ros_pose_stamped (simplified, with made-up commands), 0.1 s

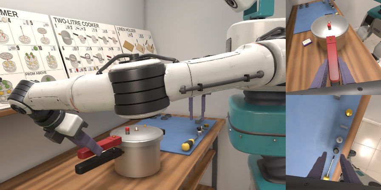R 254 -422 97, 0 1 -100, -100 4 0, 42. L 520 160 141, -25 -66 -71, -94 35 0, 30. Base. Camera 194 789 412, 26 -95 -16, -97 -26 -3
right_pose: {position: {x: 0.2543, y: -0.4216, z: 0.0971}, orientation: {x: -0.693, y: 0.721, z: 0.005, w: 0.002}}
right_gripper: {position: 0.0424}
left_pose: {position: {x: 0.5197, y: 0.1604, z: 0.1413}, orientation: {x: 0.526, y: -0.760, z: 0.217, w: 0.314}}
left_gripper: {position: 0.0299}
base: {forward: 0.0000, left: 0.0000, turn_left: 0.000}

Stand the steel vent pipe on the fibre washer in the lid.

right_pose: {position: {x: 0.2371, y: -0.4570, z: 0.0835}, orientation: {x: -0.716, y: 0.698, z: 0.001, w: 0.000}}
left_pose: {position: {x: 0.5195, y: 0.1607, z: 0.1423}, orientation: {x: 0.526, y: -0.760, z: 0.217, w: 0.314}}
left_gripper: {position: 0.0000}
